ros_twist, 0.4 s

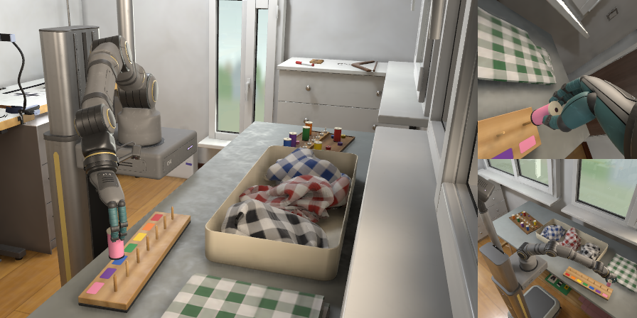R 317 -574 148, 1 -3 -100, 65 -76 3, 22, tips 13 21 105, 20 54 105, 5 56 105. Base. Camera 778 -1299 580, -28 90 -32, 95 30 2

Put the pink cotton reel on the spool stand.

twist: {linear: {x: -0.001, y: -0.005, z: -0.015}, angular: {x: 0.00, y: 0.00, z: 0.00}}
gripper: {position: 0.007}
thumb: {thumb_x: 0.000, thumb_y: 0.000, thumb_z: 0.000}
index: {index_x: 0.000, index_y: 0.000, index_z: 0.000}
middle: {middle_x: 0.000, middle_y: 0.000, middle_z: 0.000}
cmd_vel: {linear: {x: 0.000, y: 0.000}, angular: {z: 0.000}}
